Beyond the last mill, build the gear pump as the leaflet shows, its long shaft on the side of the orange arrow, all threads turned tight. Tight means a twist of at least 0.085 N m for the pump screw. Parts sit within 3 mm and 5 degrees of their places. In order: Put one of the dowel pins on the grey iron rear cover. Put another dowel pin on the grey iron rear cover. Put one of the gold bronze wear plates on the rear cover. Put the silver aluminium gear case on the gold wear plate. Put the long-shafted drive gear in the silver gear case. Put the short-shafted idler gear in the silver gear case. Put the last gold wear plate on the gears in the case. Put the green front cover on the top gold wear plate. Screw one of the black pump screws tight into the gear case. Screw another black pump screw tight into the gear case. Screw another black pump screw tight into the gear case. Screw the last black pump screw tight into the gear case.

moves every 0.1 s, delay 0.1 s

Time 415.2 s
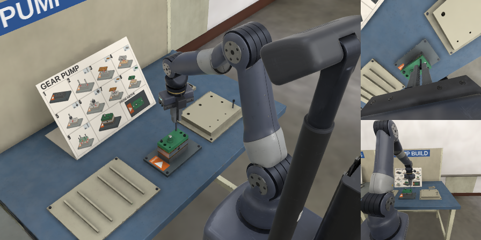C542 R498739510500600500589500545008e540630458

R500516500
R501516500
R501515500
R501513500
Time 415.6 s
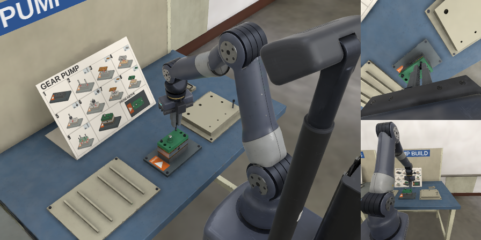C542 R498747510501600500589500545008e537633462

R501511500
R501509500
hold
R501501499
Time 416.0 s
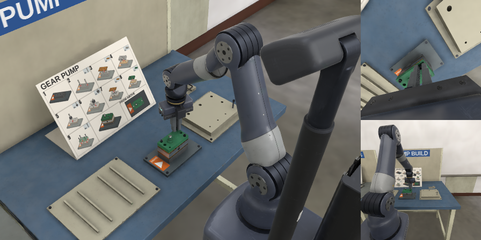C542 R498751511500600500589500545008e536634464

hold
hold
R501500499500523500500
R500500499500546500500
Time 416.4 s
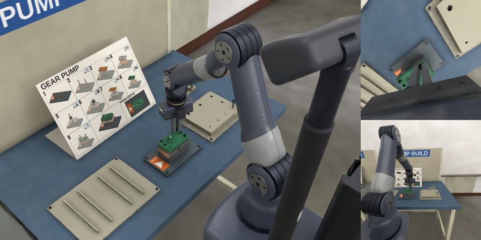C542 R498751511500600500591500542008e536634464

R501500500500555500500
R501500500500556500500
R501500500500556500500
R501500500500556500500
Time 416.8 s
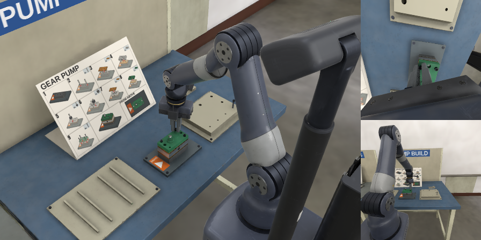C542 R498751511500600499588500453008e536634464

R501500500501556500500
R501500500501556500500
R501500499500555500500
R501500499500555500500
